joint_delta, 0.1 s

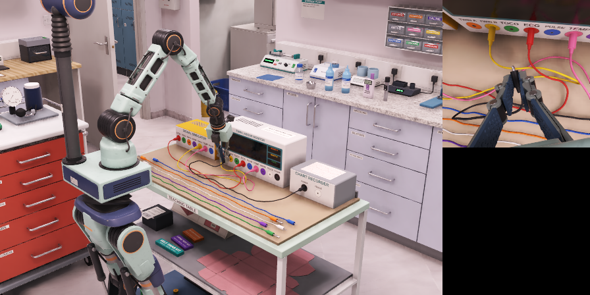R joints 4 35 -3 115 47 17 -71, 557 -11 112, 32 14 -94, 37 -93 -2, 12. Torso joints 431. Base. Camera -983 -1633 1036, 64 68 -36, 73 -69 0

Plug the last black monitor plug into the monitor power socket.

R511515443476535506531488
